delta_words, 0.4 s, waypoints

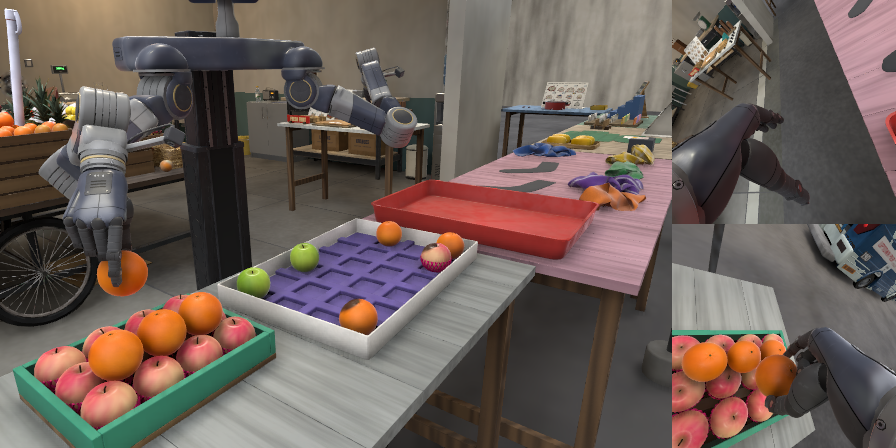R -314 270 633, 0 100 2, 22 2 -98, 39, tips 15 10 125, 15 83 125, 6 45 63, -10 42 56, -22 41 51. L 154 188 1732, 0 100 -1, -32 -1 -95, 96, tips 15 12 123, 21 -106 124, 4 -106 125, -13 -107 122, -28 -104 102. Base. Camera 1257, 0 31 95, 100 1 0

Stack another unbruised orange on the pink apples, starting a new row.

R left 43 down 56 near 38 tipnear 1 cw 7 close 15t500519498i501481498m500500500r500500500l501499501 L right 0 B500500500
